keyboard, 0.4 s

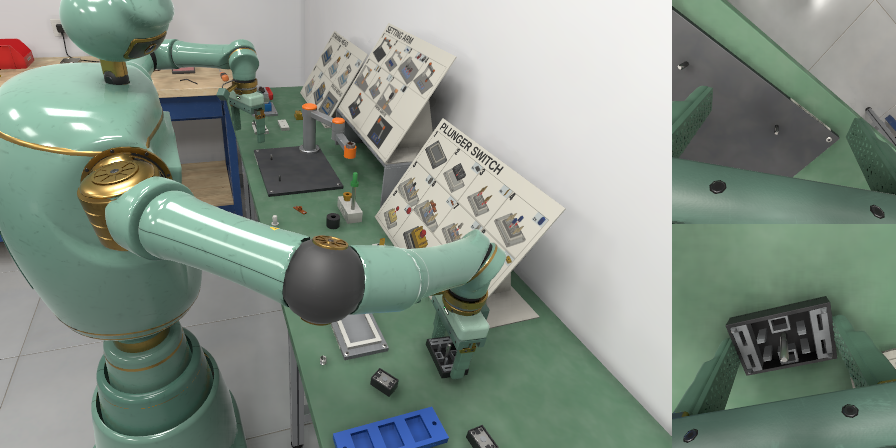R 223 617 526, -1 100 0, -19 0 98, 75. L -233 510 1227, 1 100 0, -69 0 73, 110. Base. Camera 1537, 2 56 83, 100 -4 0

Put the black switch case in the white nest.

R> a28 r35 w10 q1 x10
